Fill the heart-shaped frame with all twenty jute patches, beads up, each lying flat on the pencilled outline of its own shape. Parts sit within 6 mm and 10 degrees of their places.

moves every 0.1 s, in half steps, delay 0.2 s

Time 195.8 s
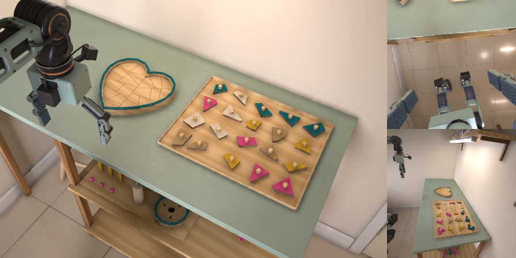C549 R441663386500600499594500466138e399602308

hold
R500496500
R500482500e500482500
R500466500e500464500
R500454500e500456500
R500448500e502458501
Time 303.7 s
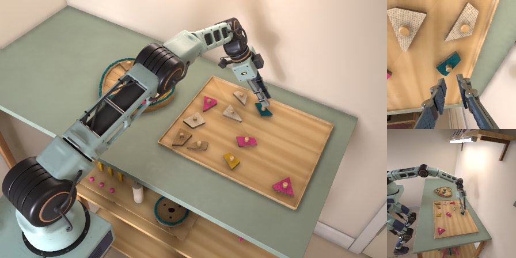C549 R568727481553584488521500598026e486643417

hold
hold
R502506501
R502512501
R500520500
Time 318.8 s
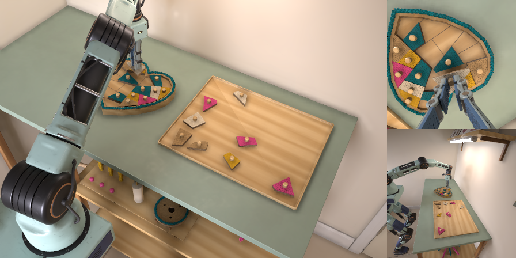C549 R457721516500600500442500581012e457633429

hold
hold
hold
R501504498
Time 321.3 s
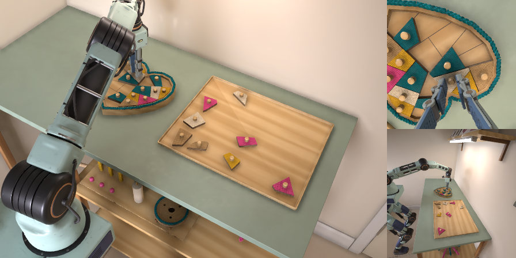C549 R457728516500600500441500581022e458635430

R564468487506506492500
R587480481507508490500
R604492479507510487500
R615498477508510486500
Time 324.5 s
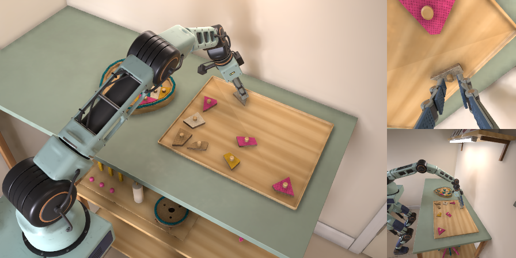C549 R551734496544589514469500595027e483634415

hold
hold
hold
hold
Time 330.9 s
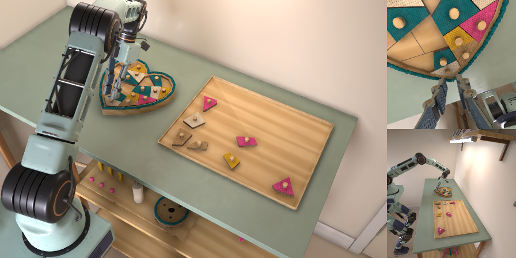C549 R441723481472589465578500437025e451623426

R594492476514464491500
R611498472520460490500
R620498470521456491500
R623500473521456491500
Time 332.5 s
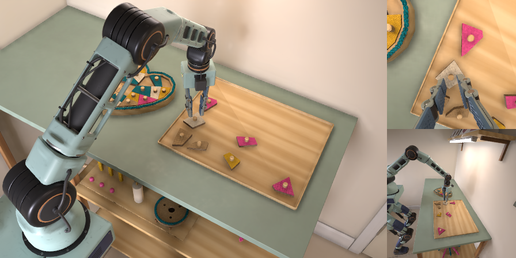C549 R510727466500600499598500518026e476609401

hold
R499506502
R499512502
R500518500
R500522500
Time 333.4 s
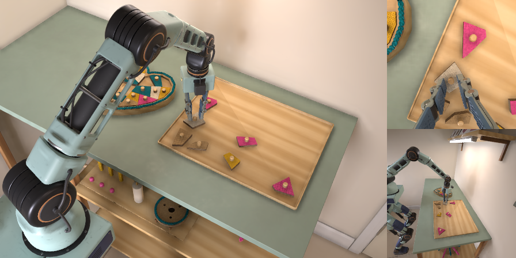C549 R510732467500600499598500518026e477611402

hold
hold
R500498500500500500474
hold
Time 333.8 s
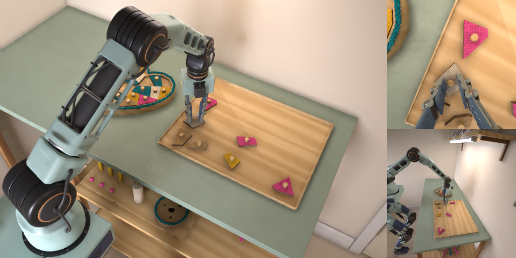C549 R510734466500600499598500518026e477612403

R500500500
hold
hold
hold
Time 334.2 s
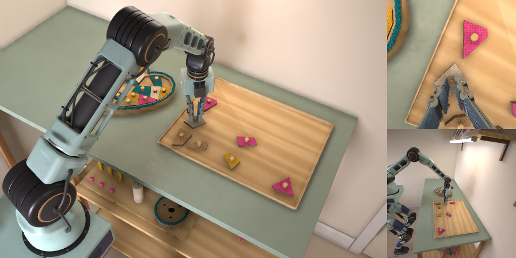C549 R510734466500600499598500518013e477612403

hold
hold
R500490500
R498476499
R496460502500506500500
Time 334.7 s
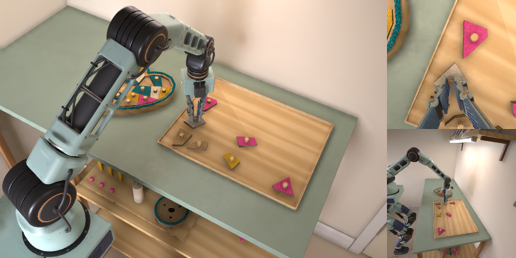C549 R510734466500600499598500518012e477612403

R491450506500512500500
R480448510500524500500
R468450517499538502500
R456462523499554502500
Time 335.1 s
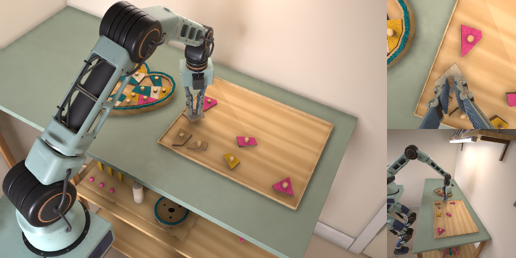C549 R508725467500600500599500511012e475608401

R450478528499566502500
R443492531500572500500
R442496532500574500500
R443498531500574500500
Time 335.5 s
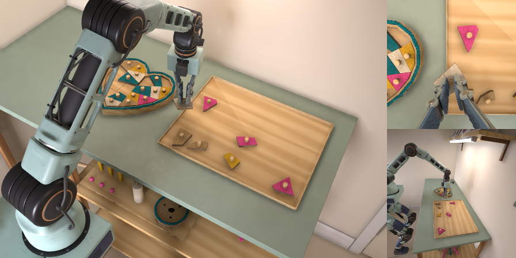C549 R499718472499600499595500469012e467604403

R443500531499574502500
R441500531500574503500
R442500532500574500500
R442500532500576500500
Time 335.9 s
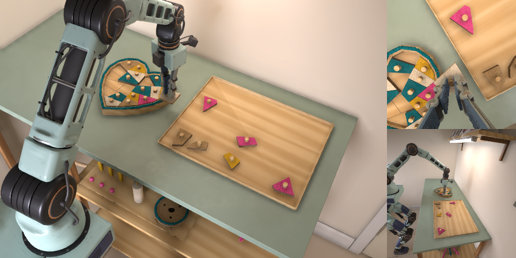C549 R486718479499600499564500423012e458604408

R442500532500576500500
R442500532500574500500
R441500531499574502500
R441500531499576502500
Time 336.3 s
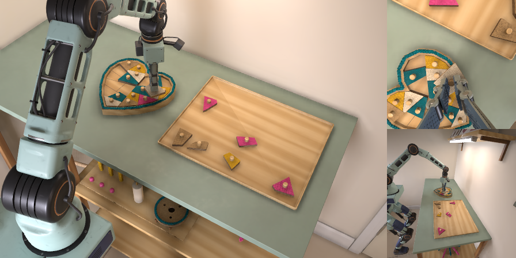C549 R473718486499600499512499401012e448605413

R443500531500576500500
R443500531500576500500
R443500531500572500500
R451502527500562500500
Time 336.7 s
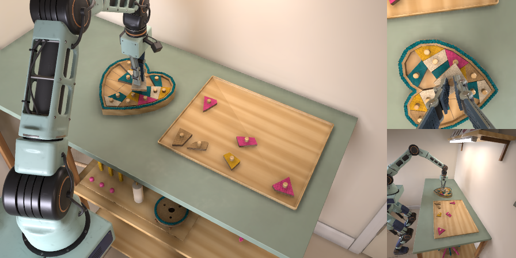C549 R461718493498600499457498410012e439607417

R462508522500552500500
R474516516499536502500
R483522510500522500500
R492522504
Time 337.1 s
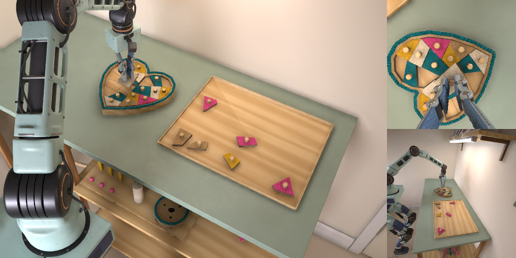C549 R451719498498600499423498437012e430611421

R497514500502504501500
R501508498
R501504498500500500500
hold
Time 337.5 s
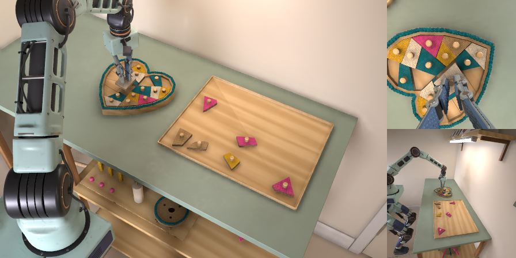C549 R449723499498600500418498443012e429613423

hold
R500504500498500499500e506504502
R500510500
R500516500
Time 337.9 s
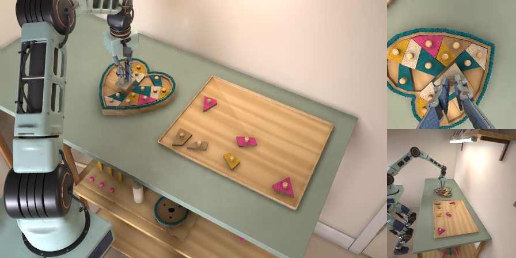C549 R449723499498600500418498443012e429613423

R500518500500500497500
R500518500
R500516500
R500514500
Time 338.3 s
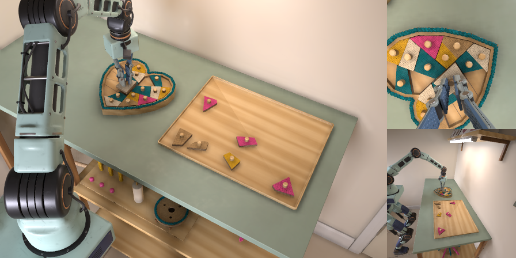C549 R449727499500600499418499443012e429615424

R500514500
R500512500
R500510500
hold
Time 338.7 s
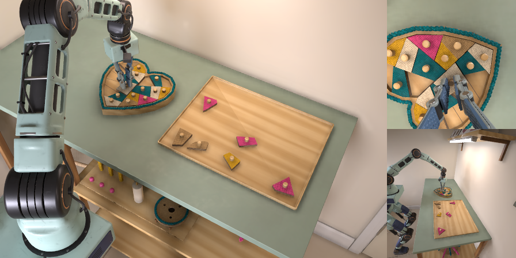C549 R449730499500600499418499443012e429616425

hold
R500502500499500502510
R500502500499500502509
hold
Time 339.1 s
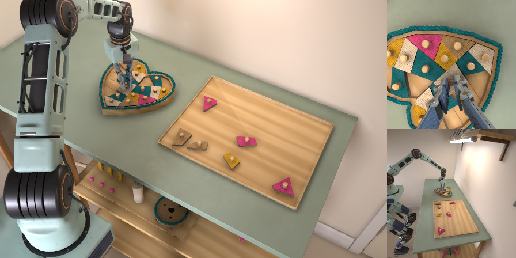C549 R449731499500600499418499443012e429616425

hold
R500494500
R500486500
R501474498
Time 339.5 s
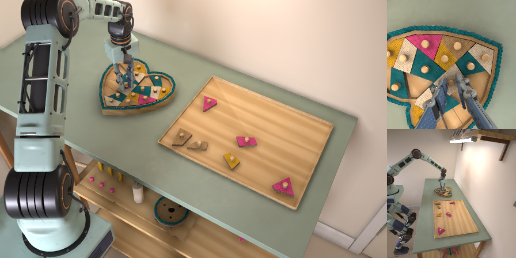C549 R449731499499600499418498443022e429617425

R505464496500498500500
R518460488502496501505
R537462480502492501500
R559470469502488501500
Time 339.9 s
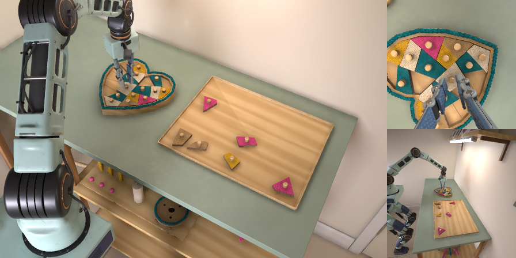C549 R450725498499600499419499442022e429614423

R582484458503484502500
R598494450505480504500
R608498442503478502500
R612498440502476504500
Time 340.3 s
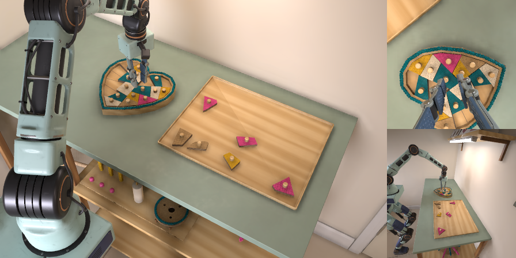C549 R465719491498600501425499434027e436608418

R612500440502476504500
R612500440503476502500
R613500439505476504500
R613500439504476505500
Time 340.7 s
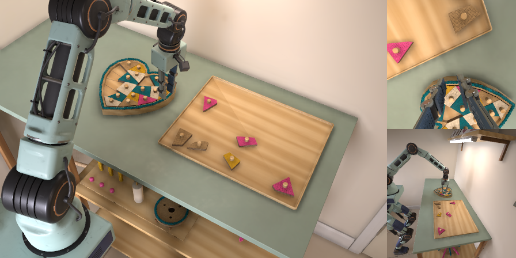C549 R489719478494600503438499422027e450604412

R611500442502476504500
R611500442502476504500
R612500440502476504500
R611500442502478504500
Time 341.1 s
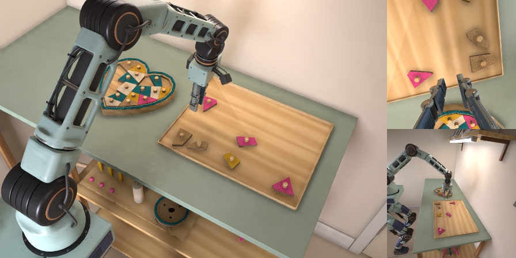C549 R514719465489599504454499411027e465606406

R610500443501478506500
R600504446499480504500
R584516455500482503500
R563524467502486501500
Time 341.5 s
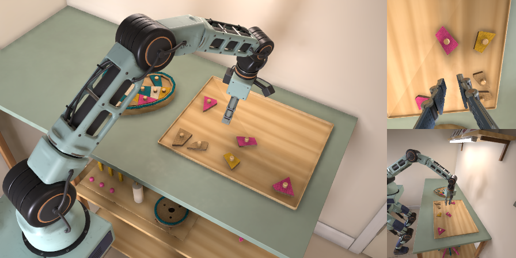C549 R538719452484599504469499405027e481614401

R544532477500490500500
R523530489
R510524497
R503516500501500498500
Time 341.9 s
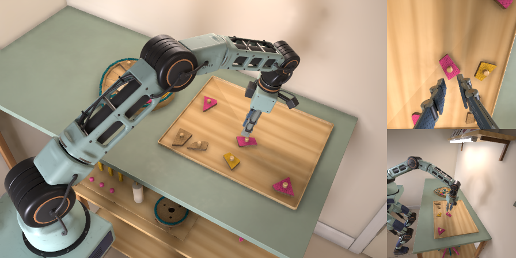C549 R550724445482598502479498402027e492624399

hold
hold
hold
R500506500
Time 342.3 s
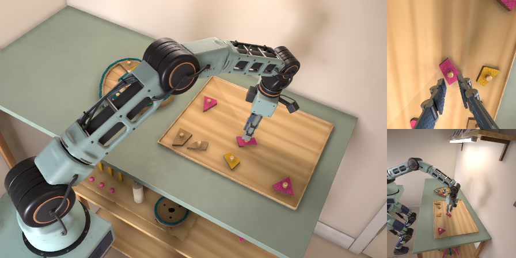C549 R551727445483598503479499402027e493626399

R499512502
R499518502
R499522502
R500522500
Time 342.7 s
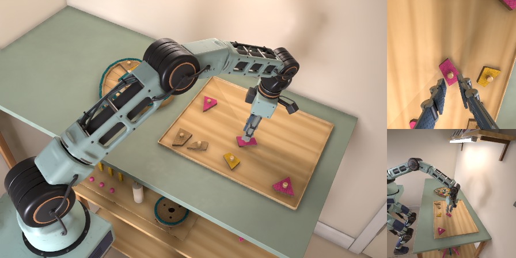C549 R551729445483598503479499402027e493626399

R500520500
R500514500
R502508501
hold
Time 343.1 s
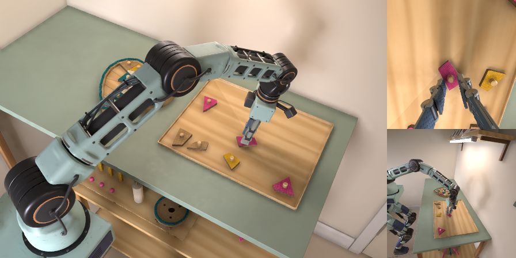C549 R551733445482598503479499402027e494628400

hold
R500500500500500500473
hold
hold
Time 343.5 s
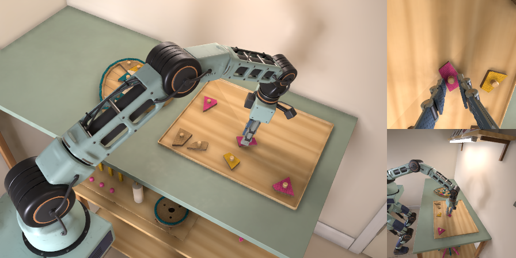C549 R551734445483598503479499402026e494629400

hold
hold
hold
hold
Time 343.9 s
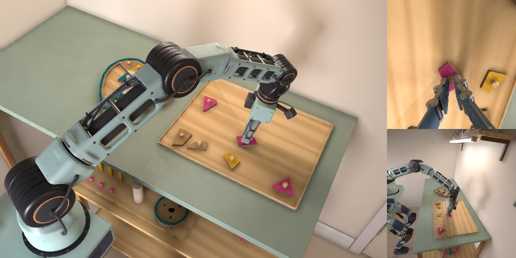C549 R551734445482598503479499402013e494629400

hold
R500488500
R498476499
R492460504500502500500
R482452512499504502500
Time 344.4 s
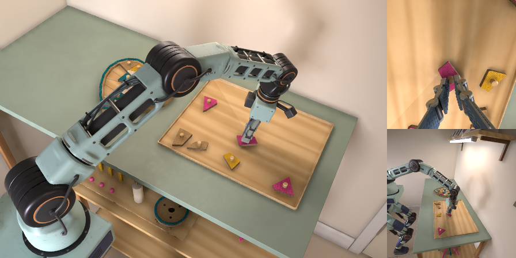C549 R551732445483598503479499402013e494629400

R464446526499508502500
R445450539500512500500
R421462554500516500500
R409476565500520500500
